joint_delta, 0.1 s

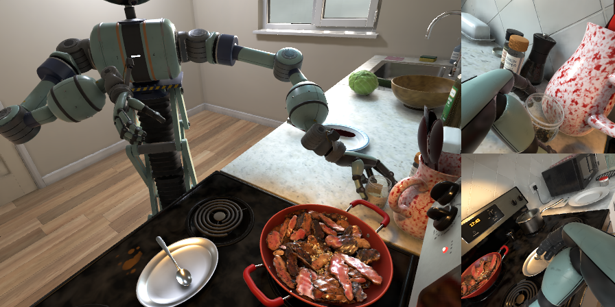R joints 66 22 -75 132 12 -89 139, 485 81 227, 36 78 -51, 91 -42 0, 79, tips 15 0 125, 21 94 126, 4 94 125, -12 94 122. L joints 71 66 -97 71 18 -53 167, 642 661 43, 78 14 -61, 19 -98 1, 75, tips 15 -2 124, 24 -91 126, 6 -92 125, -10 -42 62. Torso joints 478. Camera 1143 236 518, -85 7 -52, 11 99 -6

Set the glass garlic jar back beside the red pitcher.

R500500500500500500500501t500499500i500500500m500500500r500500500 L500502500503499499501501t500501500i500499500m500499500r500501504
